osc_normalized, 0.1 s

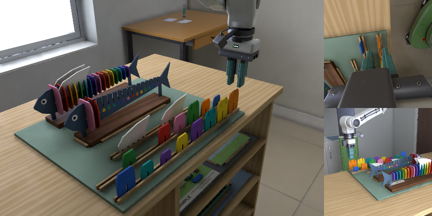R 638 51 910, 0 0 -100, -91 -42 0, 20. Camera 25 604 1259, 78 -40 -48, -47 -88 -2

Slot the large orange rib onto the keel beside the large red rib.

[-0.001, -0.011, 0.004, 0.001, 0.000, -0.013, 0.57]
